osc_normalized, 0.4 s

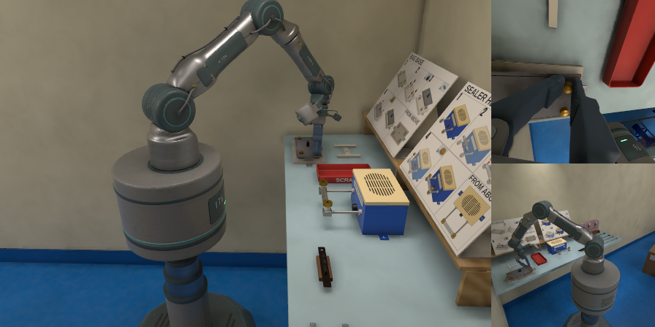R 436 398 48, -1 -27 -96, 0 -96 27, 16. Base. Camera 527 -956 644, -24 87 -43, 97 25 -5

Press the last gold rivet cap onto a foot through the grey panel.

[0.003, -0.001, -0.029, 0.000, 0.000, 0.000, 0.77, 0.000, 0.000, 0.000]
